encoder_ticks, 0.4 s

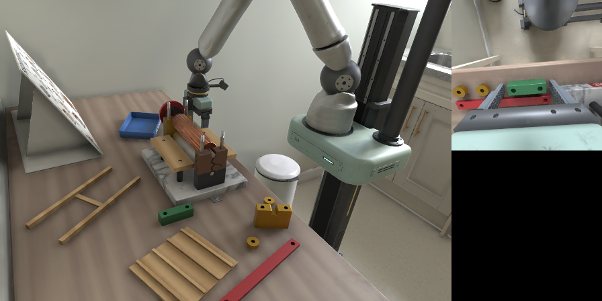R joints 35 30 5 122 -6 29 -25, 406 -220 19, 0 -1 -100, 0 100 -1, 94. Torso joints 499. Base. Camera 851 637 506, -48 -72 -50, -86 51 8
2450,2387,2108,3434,1979,2373,1761,94,499,0,0,2048

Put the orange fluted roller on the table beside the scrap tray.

2459,2315,2122,3423,1992,2455,1746,94,499,0,0,2048
